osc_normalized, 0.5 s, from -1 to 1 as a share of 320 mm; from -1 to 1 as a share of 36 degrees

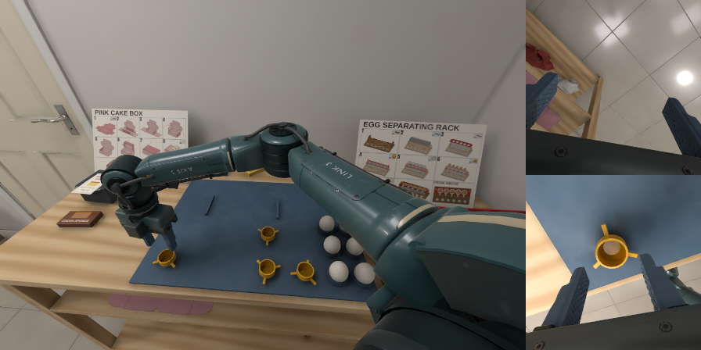R 489 26 91, -1 0 -100, -69 -72 1, 54. L 314 474 208, 0 0 -100, 0 100 0, 110. Base. Head -31 35. Camera 105 -45 510, 70 -41 -58, -51 -86 0

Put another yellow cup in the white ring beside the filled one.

[-0.002, 0.006, -0.049, 0.004, 0.005, -0.001, 0.02, 0.000, 0.000, 0.000, 0.000, 0.000, 0.000, -1.00, 0.000, 0.000, 0.000, 0.000, 0.000]
